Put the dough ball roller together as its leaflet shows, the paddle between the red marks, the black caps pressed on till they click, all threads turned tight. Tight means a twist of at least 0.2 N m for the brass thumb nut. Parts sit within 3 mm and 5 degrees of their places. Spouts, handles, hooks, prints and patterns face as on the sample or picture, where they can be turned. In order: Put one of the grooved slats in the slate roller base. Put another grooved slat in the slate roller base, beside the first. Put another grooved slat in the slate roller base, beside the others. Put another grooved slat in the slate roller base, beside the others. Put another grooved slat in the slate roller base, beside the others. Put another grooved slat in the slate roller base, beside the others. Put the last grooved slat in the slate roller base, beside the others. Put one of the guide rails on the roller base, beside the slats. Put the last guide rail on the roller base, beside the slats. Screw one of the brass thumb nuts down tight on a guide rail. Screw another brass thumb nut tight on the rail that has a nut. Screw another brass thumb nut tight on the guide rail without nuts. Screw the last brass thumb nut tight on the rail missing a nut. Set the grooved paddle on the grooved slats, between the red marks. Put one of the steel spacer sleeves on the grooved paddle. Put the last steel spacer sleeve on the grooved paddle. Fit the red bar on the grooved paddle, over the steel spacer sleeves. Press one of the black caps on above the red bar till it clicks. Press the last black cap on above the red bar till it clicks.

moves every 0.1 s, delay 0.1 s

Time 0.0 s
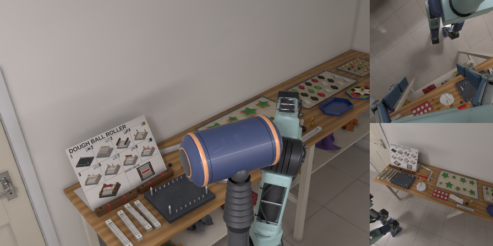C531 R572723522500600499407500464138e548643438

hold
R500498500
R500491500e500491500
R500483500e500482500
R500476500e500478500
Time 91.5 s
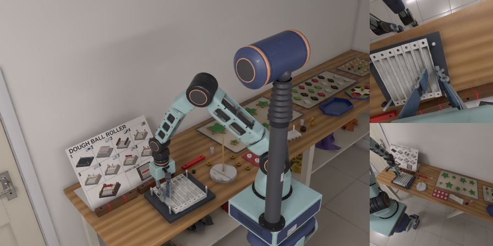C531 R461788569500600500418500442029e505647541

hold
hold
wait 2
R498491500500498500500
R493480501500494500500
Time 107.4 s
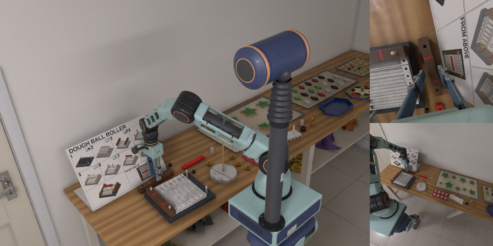C531 R447790608500600500434500575041e490669551

R500510500
hold
hold
R500500500
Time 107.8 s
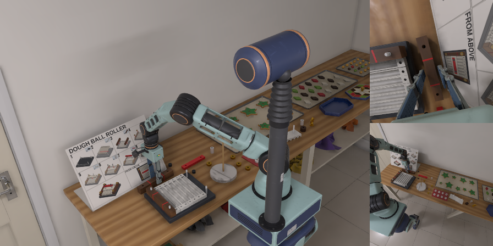C531 R447794608500600500434500575041e489671552

hold
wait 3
R500500500500500500473
hold
hold
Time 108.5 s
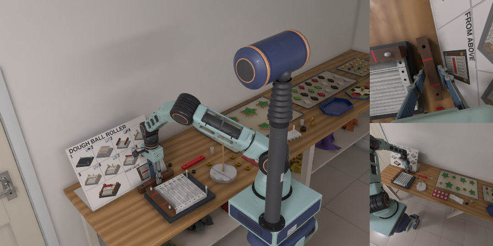C531 R447794608500600500434500575039e489671552

hold
hold
hold
hold
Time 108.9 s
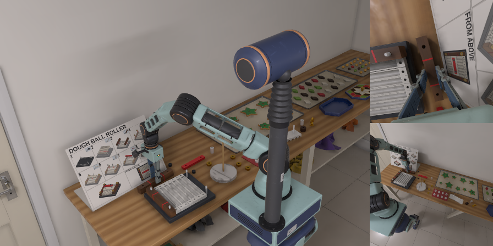C531 R447794608500600500434500575027e489671552

hold
R500488500
R501474500
R502459499500499500500
R506453498500496500500
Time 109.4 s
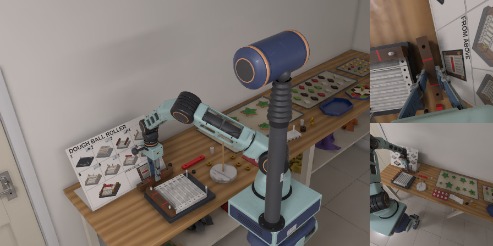C531 R447789608500600500434500575027e491668551

R516457496500486499500
R528469492500476499500
R541483488500465500500
R551493486500457500500
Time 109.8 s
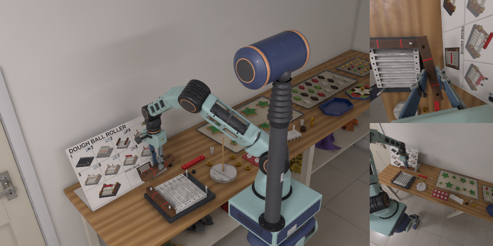C531 R454772606500600500421500561027e499654547

R556499485500453499500
R556500484500451498500
R552500484500454498500
R548501486500458499500
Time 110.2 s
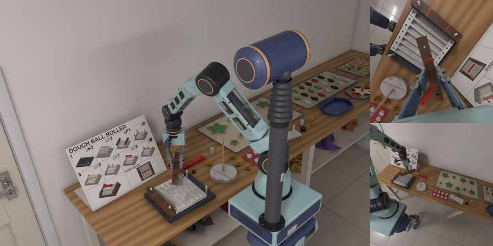C531 R477770599500600501400500497027e516640548

R539504489500466499500
R530507492500474499500
R517509495500485499500
R507511498500493499500
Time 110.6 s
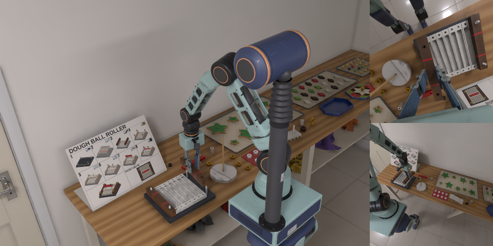C531 R494772594500600501415500447027e528633550

R502507500
hold
hold
hold
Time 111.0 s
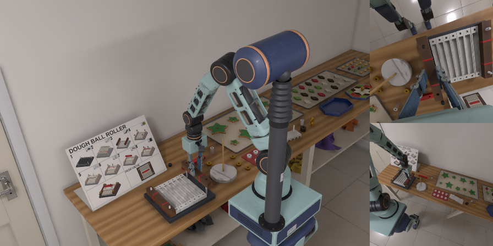C531 R496775594501600501418501442027e527634551

hold
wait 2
R499502499499500500500
R498505499e494503502
R498504499e495502501
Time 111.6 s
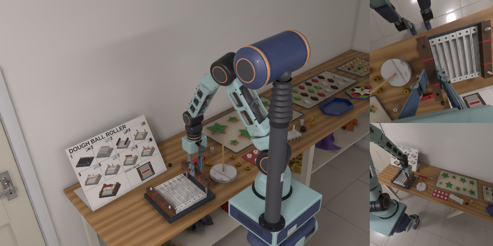C531 R496775593500600500418500442027e527634552

R499501499500500501500e499500500
hold
hold
hold
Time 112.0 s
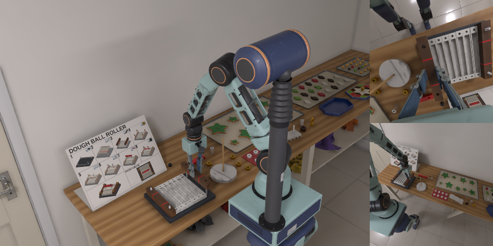C531 R495776593500600500418500442027e526634552

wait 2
R500502501
R500505501500499500500
R500506500
R500506500
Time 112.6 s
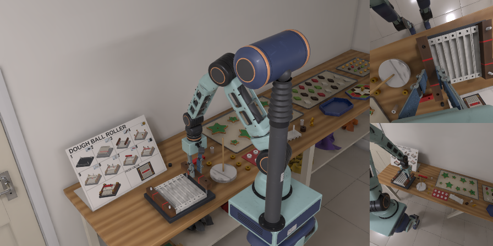C531 R495777593500600500419500442027e525635553

R500506500
R500506500
R501504500
hold
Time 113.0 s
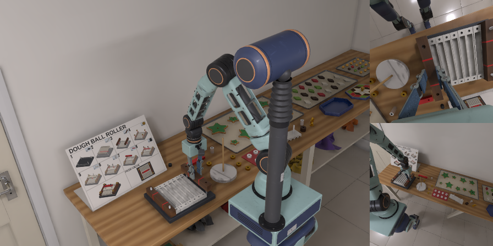C531 R495779593500600499419500442027e524636554

hold
R501502500
R501500500
hold
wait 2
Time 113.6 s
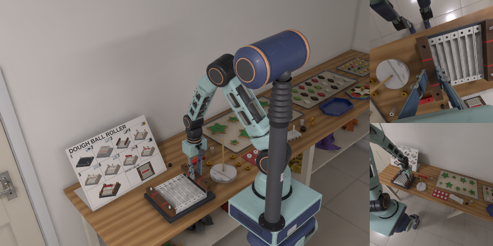C531 R495779594500600500419499442027e524636554

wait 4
R500498499500500499500
R499497499
hold
R500499500500501500500
